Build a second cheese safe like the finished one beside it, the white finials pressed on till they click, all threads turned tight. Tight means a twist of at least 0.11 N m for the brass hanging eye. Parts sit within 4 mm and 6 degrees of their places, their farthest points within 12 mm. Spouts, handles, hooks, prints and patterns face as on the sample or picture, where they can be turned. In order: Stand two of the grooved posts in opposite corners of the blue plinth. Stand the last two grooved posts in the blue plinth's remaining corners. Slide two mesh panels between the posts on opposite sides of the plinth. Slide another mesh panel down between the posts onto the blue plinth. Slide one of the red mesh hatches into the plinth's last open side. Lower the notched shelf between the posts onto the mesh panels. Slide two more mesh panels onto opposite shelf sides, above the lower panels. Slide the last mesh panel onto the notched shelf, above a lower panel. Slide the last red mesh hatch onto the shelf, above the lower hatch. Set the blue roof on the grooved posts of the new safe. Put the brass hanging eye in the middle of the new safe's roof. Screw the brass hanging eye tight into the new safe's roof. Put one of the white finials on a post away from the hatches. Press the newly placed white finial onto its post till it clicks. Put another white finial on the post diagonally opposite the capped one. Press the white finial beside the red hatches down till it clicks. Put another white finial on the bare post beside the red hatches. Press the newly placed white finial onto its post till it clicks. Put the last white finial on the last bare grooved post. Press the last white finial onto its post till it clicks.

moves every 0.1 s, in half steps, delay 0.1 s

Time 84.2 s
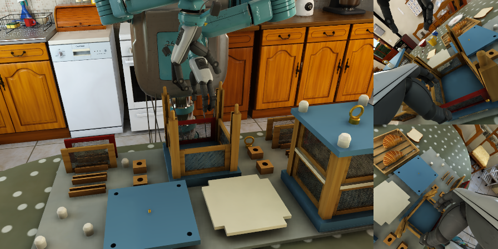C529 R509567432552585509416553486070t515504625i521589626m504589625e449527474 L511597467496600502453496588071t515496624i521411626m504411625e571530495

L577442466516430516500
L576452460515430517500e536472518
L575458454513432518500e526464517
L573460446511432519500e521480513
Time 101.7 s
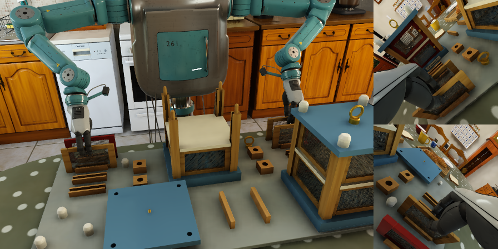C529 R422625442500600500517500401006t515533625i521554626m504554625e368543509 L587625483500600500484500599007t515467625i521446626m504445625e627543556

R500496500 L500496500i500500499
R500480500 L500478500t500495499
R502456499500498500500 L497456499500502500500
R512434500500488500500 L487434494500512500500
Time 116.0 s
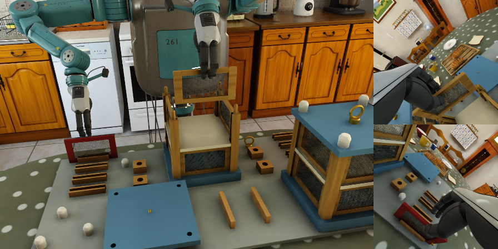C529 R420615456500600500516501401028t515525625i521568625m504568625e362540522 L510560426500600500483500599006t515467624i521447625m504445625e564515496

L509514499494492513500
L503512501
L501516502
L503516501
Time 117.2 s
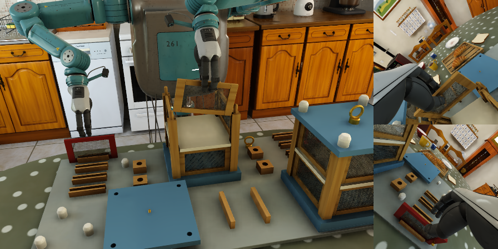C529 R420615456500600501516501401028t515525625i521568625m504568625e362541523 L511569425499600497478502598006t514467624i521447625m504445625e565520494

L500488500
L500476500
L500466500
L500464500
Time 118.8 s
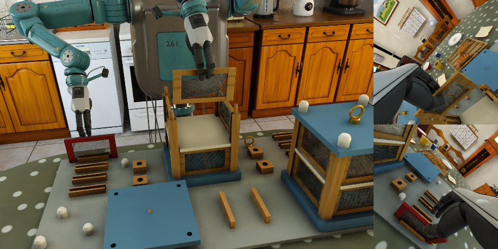C529 R420615456500600501516501401028t515525625i521568625m504568625e362541523 L508561425514599500477503597006t514467624i521447625m504445625e555515495

hold
hold
L498508501502500499500
L498516501e500514496
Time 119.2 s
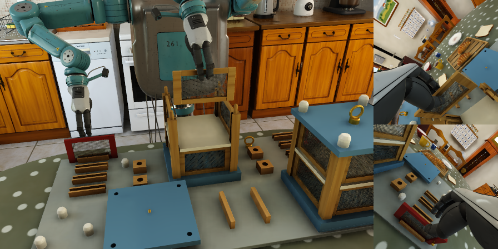C529 R420615456500600500516501401028t515525625i521568625m504568625e362541523 L509561425515599500478504597006t514467624i521447625m504445625e554515495

L500520500e504522495
L500522500499500498500e506526494
L501530502e504532491
L500536500e508536493
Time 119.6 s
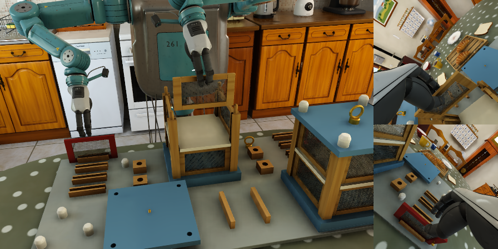C529 R420615456500600501516501401028t515525625i521568625m504568625e362541523 L508567425516599500478504597006t514467624i521447625m504445625e554521493

L500524500e504526495
Le502510499
hold
L500502500
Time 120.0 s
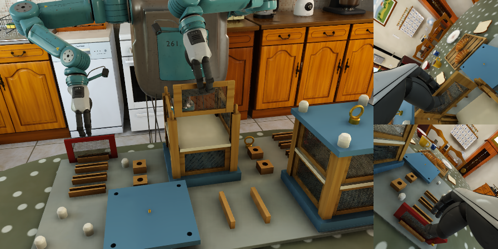C529 R420614456500600500516501401028t515525625i521568625m504568625e362541523 L508570425516599500478504597006t514467624i521447625m504445625e555525492

Lt502497499i500501500
hold
hold
L499502498
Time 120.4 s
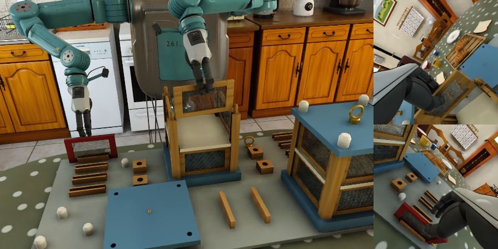C529 R420615456500600501516501401028t515525625i521568625m504568625e362541523 L508570425516599500478504597006t516466624i521446626m504445625e555525492

L499504498499500498500
L500508500
L500510500
L500514500
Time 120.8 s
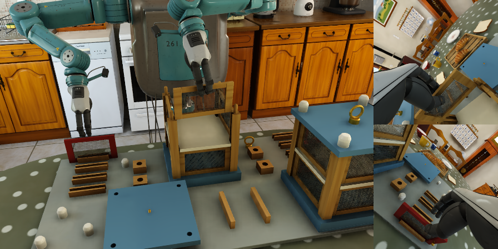C529 R420615456500600500516501401028t515525625i521568625m504568625e362541523 L508571425517599500478504597006t516466624i521446626m504445625e555525492

L500514500
hold
hold
Lt499498500i500503499
hold
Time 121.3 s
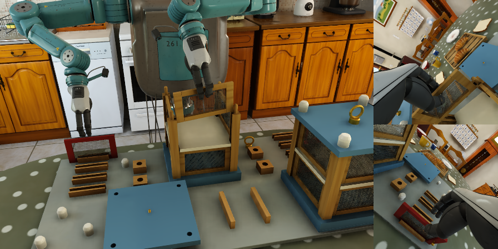C529 R420615456500600500516501401028t515525625i521568625m504568625e362541523 L508573425517599499478504597006t516466624i521446626m504445625e555526492

L501496502495504503500
L502482503483512510500
L503478505481514511500
L502486503
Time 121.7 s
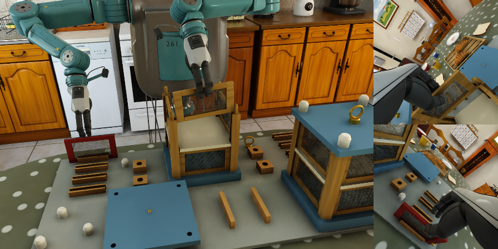C529 R420615456500600501516501401028t515525625i521568625m504568625e362541523 L508571425513599491483511598006t515467624i521446626m504445625e562526493

L500496500
hold
hold
L500502500503494501500
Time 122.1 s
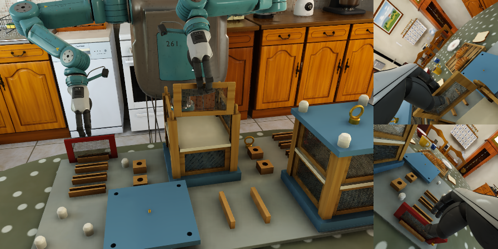C529 R420615456500600501516501401028t515525625i521568625m504568625e362541523 L508570425511599489484513598006t515467624i521447626m504445625e563526493

L499504498504488500500
L497506499
L500508500
L500514500
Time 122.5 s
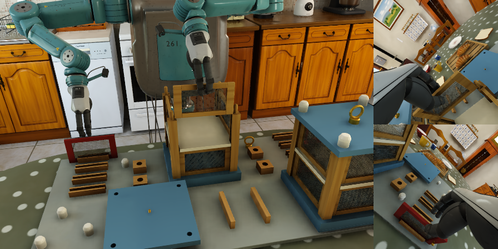C529 R420615456500600501516501401028t515525625i521568625m504568625e362541523 L508571425512599492479511597006t515467624i521447626m504445625e560526492

L500516500
L500512500
hold
hold
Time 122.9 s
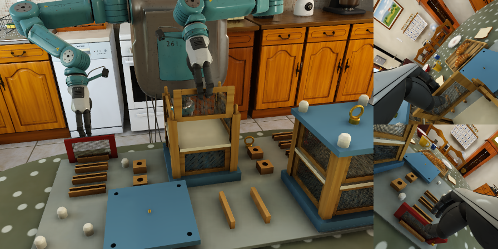C529 R420615456500600501516501401028t515525625i521568625m504568625e362541523 L508574425512599492479511597006t515467624i521447626m504445625e560528492

L500498500
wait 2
L500516500502500499500e497500499
L500532500
L499548498502498499500
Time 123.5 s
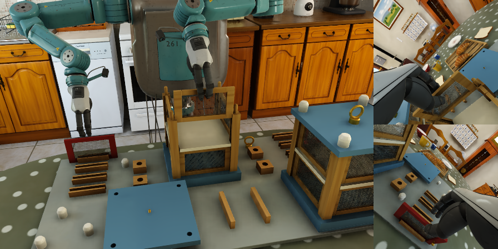C529 R420615456500600501516501401028t515525625i521568625m504568625e362541523 L509576425512599492479510597006t515467624i521447626m504445625e560528492

L498558501501498497500
L500562500501500497500
L504558500
L504546500
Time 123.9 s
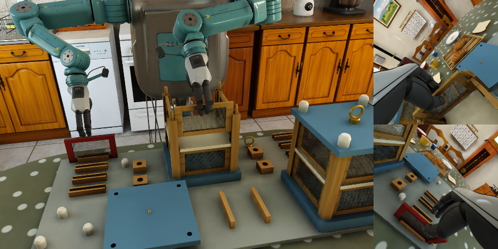C529 R420614456500600500516501401028t515525625i521568625m504568625e362541523 L508586425514599493479510597006t515467624i521447626m504445625e559533491

L503532501
L500514500
hold
L500500500
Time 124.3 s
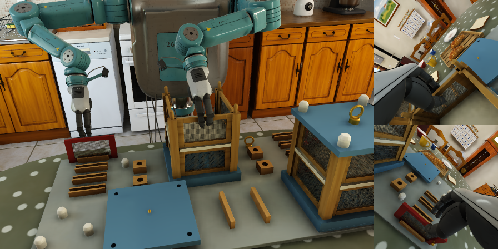C529 R420615456500600500516501401028t515525625i521568625m504568625e362541523 L509593425514599493479510597006t515467624i521447626m504445625e559538491

hold
R500504500t500505500i500498500m501497500 Lt501498499i500501499
R500518500t500507500i500496500m501495500 Lt500499500i500501500
R498534501499500498500i500496500m500495500 L500498500t500501500i500499500m500499500
R498540501t500506500i500495500m500495500 L500496500t500502500i500499500m500498500
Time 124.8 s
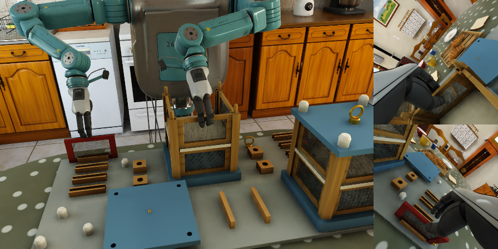C529 R420618456500600500516500401019t515531625i521565625m504564626e362542522 L509593425514599493479510597007t515467625i521446626m504445625e559538491

R499538503t500505500i500495500m500495500 L500492500t500502500i500498500m500497500
R501528502t500505500i500495500m500495500 L500480500t500503500i500497500m500497500e501482502
R499516498t500506500i500495500m500494500 L500466500t500505500i500491500m500493500
R500506500t500506500i500495500m500494500 L500454500t500510500i500485500m500489501
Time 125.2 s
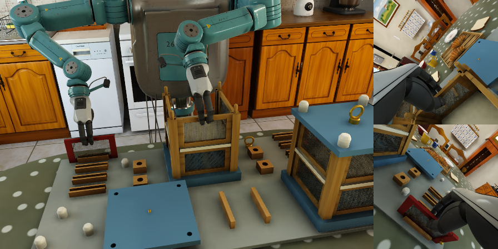C529 R420624456500600500516500401008t516536625i521559625m504558626e363543520 L509589425514599493479510597014t515471625i521443626m504441625e559534491

R500502500t500506500i500495500m500494500 L503450501503496501500t500514500i500482500m500484501
Rt500500499i500495500m500500499 L513452499510478506500t500517500i500481500m500482501
Rt500506498i500499499m500498498 L525460499517458509500t500518500i500482500m500481500
L531468501520442514500t500515500i500484500m500484500
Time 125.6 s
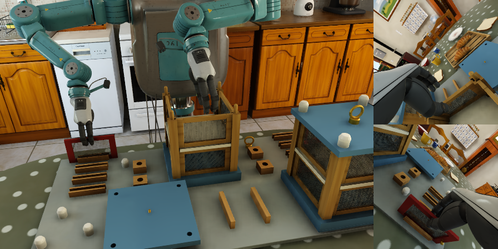C529 R420624456500600500516500401005t515536625i521556626m504557626e363543520 L512579425511599501464503593052t515488625i521421626m504421626e557530492

L533470504523436519500t501508500
L534472506522432522500
R500496500 L534476506519432524500e469486499
R500480500 L532478507515432526500e482484501
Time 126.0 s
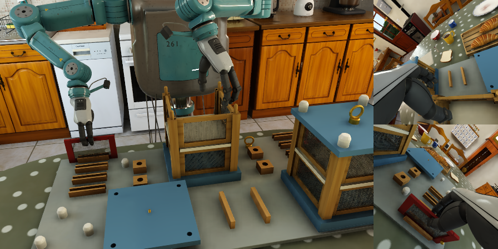C529 R420625456500600500516500401005t515538625i521558625m504557626e363543520 L517574427493598517429483568070t515496625i521411626m504411626e552529492

R503458498 L532478511513434527500e498482501
R508436490 L526480517509438527500e525484504
R514422480 L518482519504440526500e540482502
R527412475 L497484518502440527500e536492502
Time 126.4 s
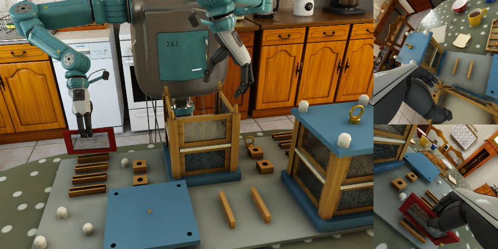C529 R421614455500600500516500401005t515538625i521558625m504557626e362542522 L522569430465593514411462527070t515496625i521411626m504411626e552526492

R541406476 L477486516500438528500e525500499
R553408483 L468488512498446524500e518500499
R560410488 L471488506497460518500e512502500
R567414491e529466443 L483492503498478508500
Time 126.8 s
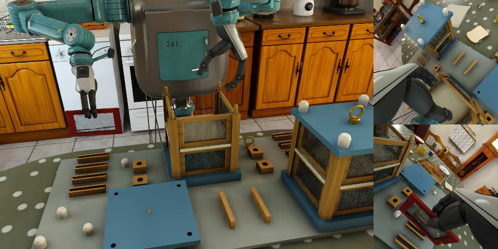C529 R432592450500600500516500401005t515538625i521558625m504557626e366536514 L516566432446584493417445489070t515496625i521411626m504411626e559525493

R572420492e536458439 L494498501499492503500
R577424497e543454435
R582426501
R584430504
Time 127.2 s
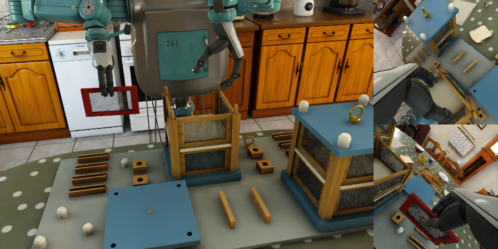C529 R448576449500600500516500401005t515538625i521558625m504557626e375527500 L515566432445583491418444486070t515496625i521411626m504411626e559525492

R586434505
R588438508i500497499 L500500500
R592442511e578448452
R594446514e584448458
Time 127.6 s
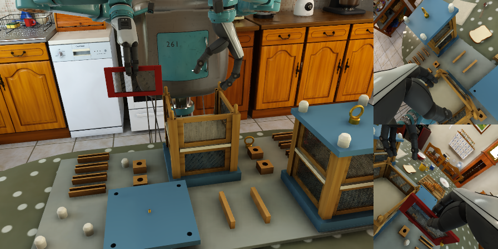C529 R467562451500600500516500401004t515538625i521558625m504557626e390517489 L515565432445583491418444486070t515496625i521411626m504411626e559525492

R595452519e586450465
R598460524
R597466527
R594480533
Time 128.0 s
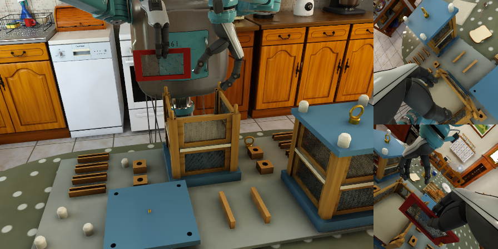C529 R487553456500600500516500401004t515538625i521558625m504557626e410507482 L515566432445583491418444486070t515496625i521411626m504411626e559525492

R585494538
R566514538e569486492
R545530536
R523536531
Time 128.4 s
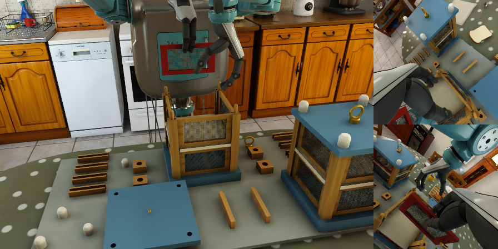C529 R501554463500600500516500401004t515538625i521558625m504557626e423505480 L515565432445583491418444486070t515496625i521411626m504411626e559525493

R510536524
R502522515
R500508504
hold
